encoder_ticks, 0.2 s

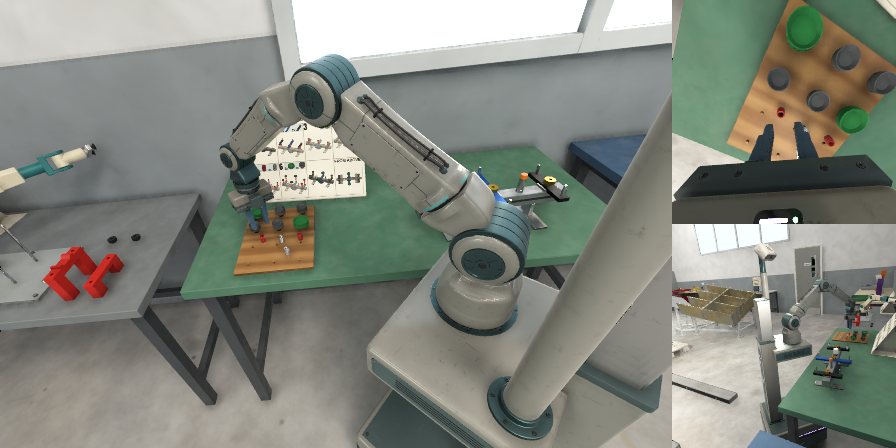R joints -11 47 -4 80 4 53 19, 659 94 889, 0 0 -100, -22 -98 0, 29. Torso joints 512. Base. Camera -33 451 1451, 56 -54 -63, -75 -66 -9
1917,2586,2001,2956,2091,2654,2263,29,512,0,0,2048

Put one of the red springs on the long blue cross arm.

1915,2607,2002,2942,2092,2643,2265,29,512,0,0,2048
